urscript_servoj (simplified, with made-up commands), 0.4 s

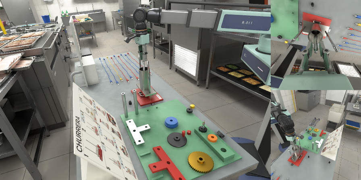R joints -5 98 110 110 0 -98 -41, 723 58 259, 1 0 -100, 72 -70 1, 22. Torso joints 703. Base. Camera 543 965 568, 23 -84 -49, -97 -21 -9
servoj([-0.0865, 1.7086, 0.110, 0.110, -0.0031, -1.7031, -0.7128])
rq_move(197)
set_torso([0.703])
set_base([0.000, 0.000, 0.0000])

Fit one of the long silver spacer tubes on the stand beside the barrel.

servoj([-0.0913, 1.7717, 0.114, 0.114, -0.0032, -1.7657, -0.7082])
rq_move(160)
set_base([0.000, 0.000, -0.0001])
